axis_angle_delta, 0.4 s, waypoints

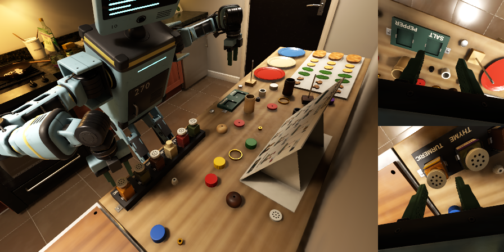R 387 -404 966, 0 2 -100, 26 96 2, 48. L 345 378 1043, 1 1 -100, -9 100 1, 55. Base. Camera 844 -543 1479, -53 56 -64, 78 62 -10

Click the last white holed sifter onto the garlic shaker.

right position: 3.9 3.6 0.8; rotation: 0.10 -0.02 -0.99 40.1; gripper: 5.2
left position: 0.0 0.0 0.0
